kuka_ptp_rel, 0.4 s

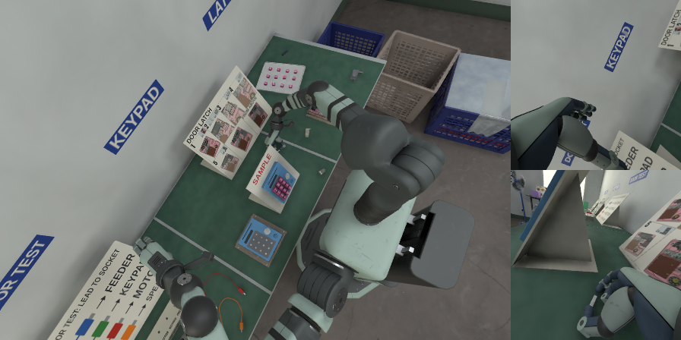R joints 88 29 8 57 -54 -49 -39, 465 -218 -1, -49 28 -82, 50 87 0, 16, tips 14 19 90, 14 59 92, 6 37 63, -9 33 56. L joints 150 76 73 120 71 12 -63, 494 345 432, 49 16 -86, -86 21 -46, 81, tips 13 10 103, 18 -89 104, 3 -89 105, -11 -90 102. Torso joints 728. Base. Camera 127 189 1093, 33 -24 -91, -86 -48 -19

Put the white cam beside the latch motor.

R: PTP_REL {A1 -0.54, A2 0.01, A3 0.41, A4 -0.58, A5 0.07, A6 -0.20, A7 0.03}
R: GRIP(7.4)
R: SET_thumb({thumb_x 0.1, thumb_y 2.5, thumb_z 0.0})
R: SET_index({index_x 1.2, index_y -5.9, index_z 0.0})
L: PTP_REL {A1 -0.04, A2 -0.04, A3 -0.03, A4 -0.05, A5 -0.05, A6 0.02, A7 -0.01}
